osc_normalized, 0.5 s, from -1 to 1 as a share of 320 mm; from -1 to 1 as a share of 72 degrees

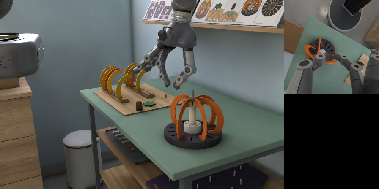R 534 26 192, -15 1 -99, -58 81 10, 11, tips 0 -18 175, 30 122 160, 0 16 178, -30 124 157. Base. Camera 232 -800 414, 23 93 -29, 97 -25 -3

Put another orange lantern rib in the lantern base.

[-0.074, 0.398, 0.154, 0.019, -0.023, -0.076, 0.85, 0.000, 0.000, 0.000, 0.000, 0.001, 0.000, 0.000, 0.000, 0.000, 0.000, 0.000, 0.000, 0.000, 0.000, 0.000]
